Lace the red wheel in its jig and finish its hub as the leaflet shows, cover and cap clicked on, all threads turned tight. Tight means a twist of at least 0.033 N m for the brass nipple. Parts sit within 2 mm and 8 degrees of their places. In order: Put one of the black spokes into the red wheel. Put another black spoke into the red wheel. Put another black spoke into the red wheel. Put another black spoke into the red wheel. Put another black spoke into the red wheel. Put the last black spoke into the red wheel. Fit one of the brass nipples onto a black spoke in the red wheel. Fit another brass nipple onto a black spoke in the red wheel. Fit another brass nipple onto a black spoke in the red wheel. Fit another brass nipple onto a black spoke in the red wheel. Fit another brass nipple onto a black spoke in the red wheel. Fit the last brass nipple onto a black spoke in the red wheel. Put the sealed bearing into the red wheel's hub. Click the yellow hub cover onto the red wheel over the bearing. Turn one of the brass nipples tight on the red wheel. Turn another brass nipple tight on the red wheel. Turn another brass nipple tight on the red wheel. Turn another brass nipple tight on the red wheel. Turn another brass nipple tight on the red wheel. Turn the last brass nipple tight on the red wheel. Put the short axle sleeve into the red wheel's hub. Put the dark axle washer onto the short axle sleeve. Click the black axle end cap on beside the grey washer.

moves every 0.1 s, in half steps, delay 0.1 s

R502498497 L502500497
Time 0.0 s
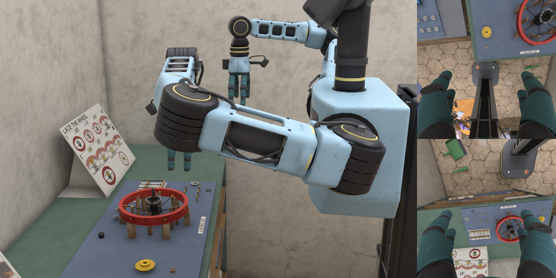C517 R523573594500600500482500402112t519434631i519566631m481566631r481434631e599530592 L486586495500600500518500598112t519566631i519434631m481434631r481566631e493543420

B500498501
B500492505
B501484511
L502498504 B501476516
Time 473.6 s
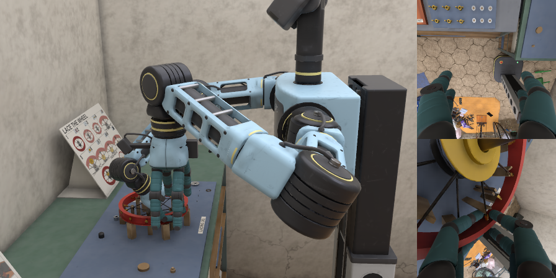C517 R474648546559573535558432545006t519489631i519511631m481511631r481488631e491570572 L484586430500600500507500600112t519566631i519434631m481434631r481566631e538561384

Rt500502499i500495498m500495498r500506498
hold
R502500501
hold
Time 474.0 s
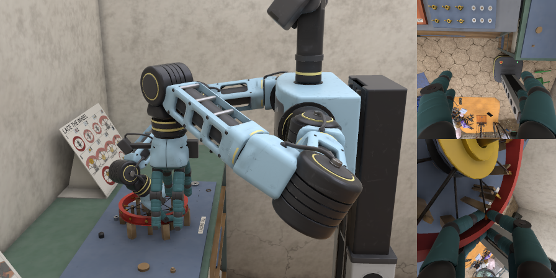C517 R474648546559573536558431544003t519490630i519509630m481508629r481493630e491570571 L484586430500600500507500600112t519566631i519434631m481434631r481566631e538561384

hold
Rt500502499i500496499m500498499r500502499
Rt500505498i500492497m500493497r500507497
Ri500491497m500492497r500508497
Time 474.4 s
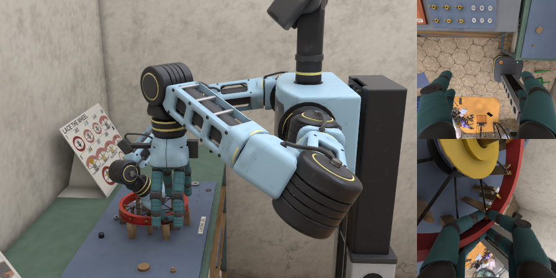C517 R474648546559573535558431544002t519491630i519509630m481507629r481493629e491570571 L484586430500600500507500600112t519566631i519434631m481434631r481566631e538561384

R503498502491496506500t500505498i500491496
R504496505478494512500i500491496
R506494509463488522500i500490496r500508497e506450577 Le497500501
R508492510449482529500t500506498i500488495m500490496r500510496
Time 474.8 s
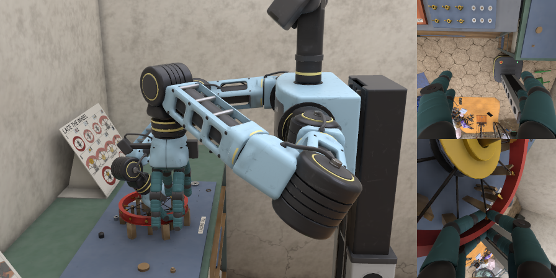C517 R474648546553580530560440553000t519492629i519508630m481506629r481494629e491566578 L484586430500600500507500600112t519566631i519434631m481434631r481566631e538561384

R510492511438478535500t500508497i500485493m500488494r500512494
R511492512434476539500t500509496i500483491m500485492r500515492
R510494514432476540500t500510495i500481489m500483490r500517490
R510494514432476540500t500512494i500479488m500481489r500519489
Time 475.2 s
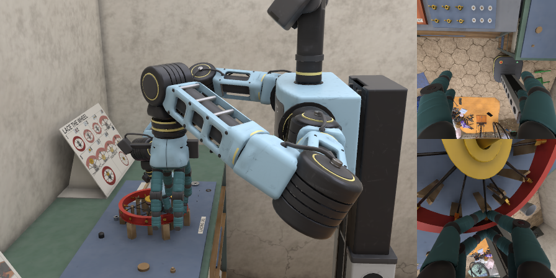C517 R475648547534594507561472574000t519492630i519508630m481506629r481495629e495559594 L484586430500600500507500600112t519566631i519434631m481434631r481566631e538561384

R510496514434476542500i500478487m500480488r500520488
R510498514435476544500t500513494
R510500514437476545500
R510504514437476545500
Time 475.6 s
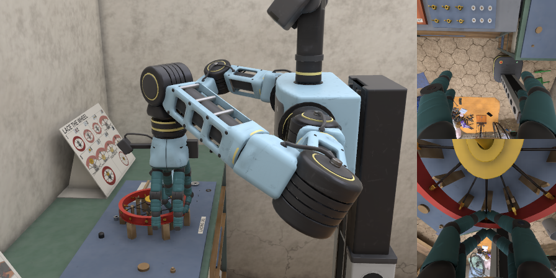C517 R476647548510596473551518584000t519492629i519507630m481506629r481495629e508559616 L484586430500600500507500600112t519566631i519434631m481434631r481566631e538561384

R509506512437476545500
R509506512438476546500
R506506513448480543500
R503506511459486536500
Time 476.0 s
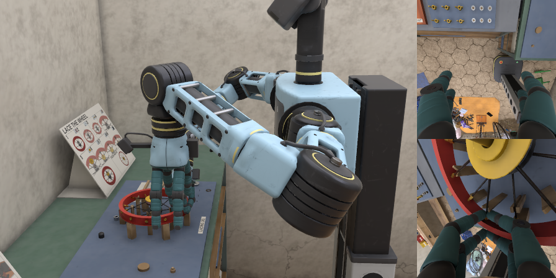C517 R477648549492578437525562574000t519493629i519507630m481506629r481495629e530570631 L484586430500600500507500600112t519566631i519434631m481434631r481566631e538561384

R502504508474492524500
hold
R500498500504502498500t499511495i500480489m500483490r500517490
R499496497518506483500t499512494i500478487m500481489r500519488
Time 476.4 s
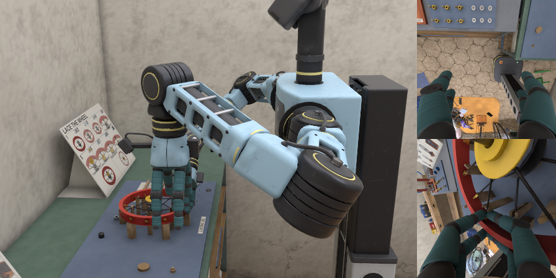C517 R477648550486569429516572568000t519493630i519507630m481506629r481495629e534573633 L485586430500600500507500600112t519566631i519434631m481434631r481566631e538561384

R498494496529510476500e456464484
R499494494533512473500
R499494497526510481500
R501496498516506489500
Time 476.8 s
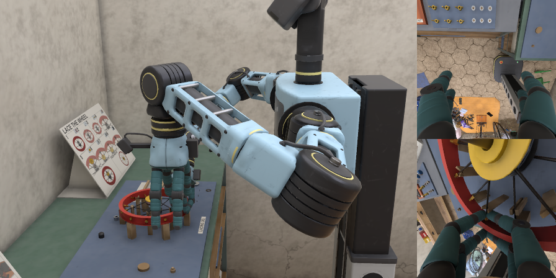C517 R476648549493581441529558576000t518493630i519507630m481506629r481495629e528568631 L484586430500600500507500600112t519566631i519434631m481434631r481566631e538561384

hold
Rt500509496i500483491m500486492r500514492
Rt500504499i500490496m500493497r500507497
Rt500503499i500491496
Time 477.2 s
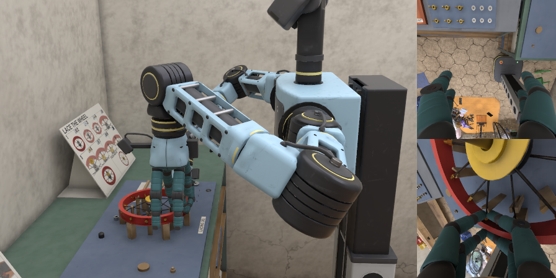C517 R476648549495584445532553578000t518492630i519508630m481506629r481495629e525566629 L484586430500600500507500600112t519566631i519434631m481434631r481566631e538561384

Rr500507497
hold
Rt500506497i500489495r500508496
R501498498
hold
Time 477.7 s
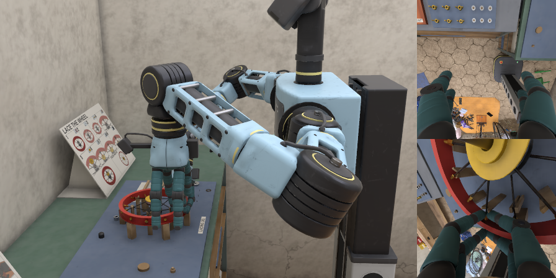C517 R476648549495584445532553578000t519492630i519508630m481506629r481494630e525566629 L484586430500600500507500600112t519566631i519434631m481434631r481566631e538561384

hold
hold
Rt500503499i500493497m500495498r500505498
Rt500501500i500499500m500499500r500501500
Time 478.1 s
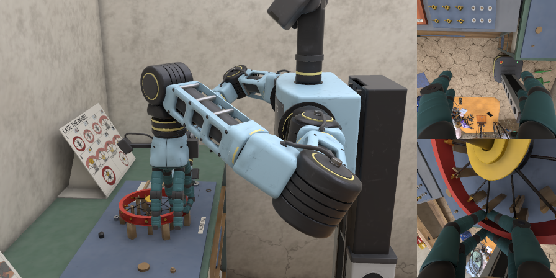C517 R476648549495584445532553578000t519492630i519508630m481506629r481494630e525566629 L484586430500600500507500600112t519566631i519434631m481434631r481566631e538561384

Rt500498500i500502500m500502500r500498500
Rt500498500r500498500
hold
hold
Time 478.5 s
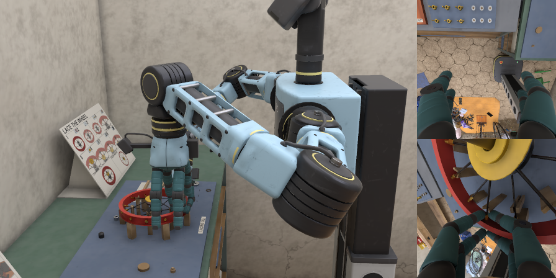C517 R476648549495584445532553578004t519490630i519511631m481508630r481492630e525566629 L484586430500600500507500600112t519566631i519434631m481434631r481566631e538561384

R502498501504502498500
R499492502512506491500
R497486501527510479500t500499500i500501500m500502500r500498500
R493484493549520462500
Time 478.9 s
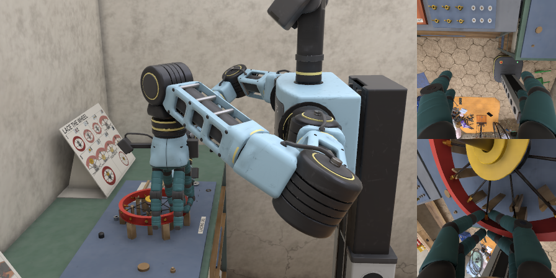C517 R476647549498587451537546581005t519490630i519511630m481509630r481492630e523564628 L484586430500600500507500600112t519566631i519434631m481434631r481566631e538561384

R489486488573528447500t500498500i500502500m500503500r500496500
R484492481593536438500t500498501i500502500m500503501r500496501e357452340
R481496477601538436500t500499501i500501500m500502501r500498501e363472304
R485504474603538437500r500499501
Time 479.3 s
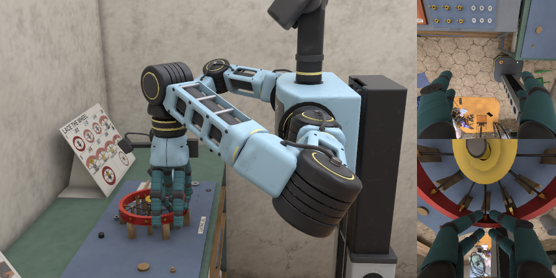C517 R474646549521597487557499582009t519488630i519512631m481511630r481488630e507558614 L484586430500600500507500600112t519566631i519434631m481434631r481566631e538561384

R491508476593534445500m500501501
R497510482577526456500r500499500
R502512489557518469500r500497501
R506510494538510481500r500497501
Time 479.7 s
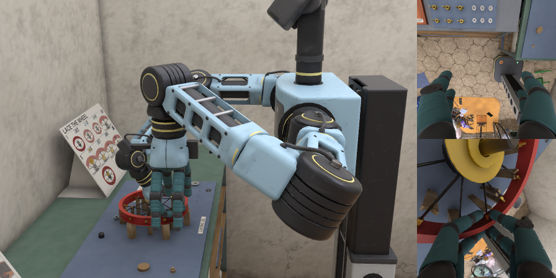C517 R473647546554579530560439552009t519488631i519513631m481513631r481488631e491565576 L484586429500600500507500600112t519566631i519434631m481434631r481566631e538561384

R508508498522506490500t500501500i500499500m500498500r500501500
Rt500503499i500496499m500495498r500505498
hold
Rt500503499i500496499m500496498
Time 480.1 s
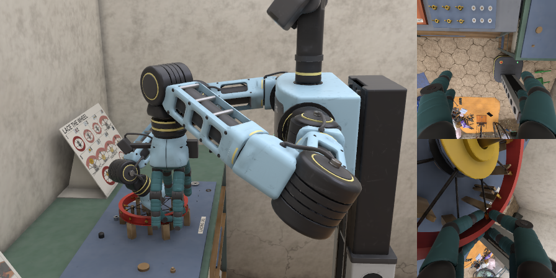C517 R474648545558573535559432544005t519490630i519511630m481510630r481490630e490569571 L484586430500600500507500600112t519566631i519434631m481434631r481566631e538561384

Rr500503499
hold
Rm500499500
Rr500501500
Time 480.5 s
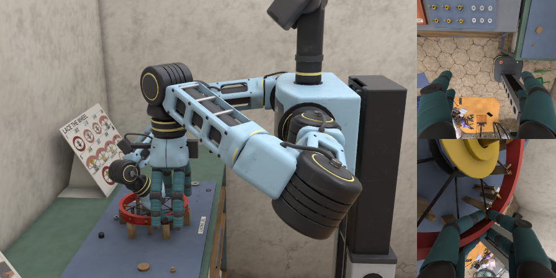C517 R474648545558573536559432544003t519491630i519510630m481508629r481493629e490569570 L484586430500600500507500600112t519566631i519434631m481434631r481566631e538561384

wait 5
R502500504i500497499
hold
hold
hold
Rt500503499i500494498m500495499r500504499
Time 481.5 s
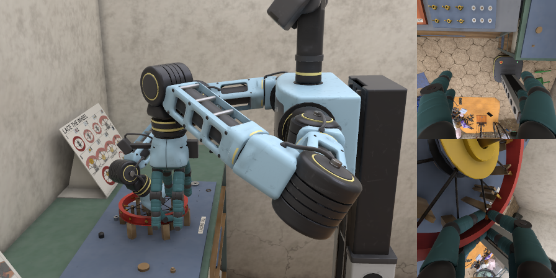C517 R474648546558573536559432544003t519491630i519509630m481508629r481493629e490569571 L484586430500600500507500600112t519566631i519434631m481434631r481566631e538561384

Rt500507497i500489495m500490496r500510496
R502498504494498501500t500510495i500484492m500486493r500514493
R504498505486496508500m500486493r500514493
R505496508472490515500t500510496i500484492m500485492r500515492
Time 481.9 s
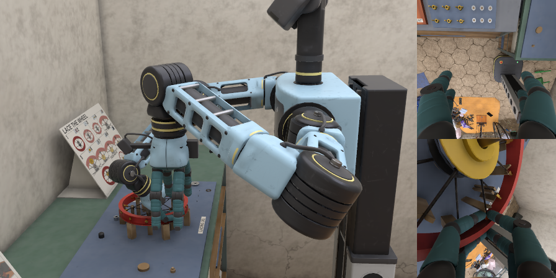C517 R474648546558573535558432544000t519492629i519508630m481506629r481494629e490569571 L484586430500600500507500600112t519566631i519434631m481434631r481566631e538561384

R507494511455486526500t500510496i500482491m500484492r500516492
R509492512442480532500t500512495i500480489m500482490r500518490
R510492514435478537500t500513494i500478488m500480489r500519489
R512492515434476539500
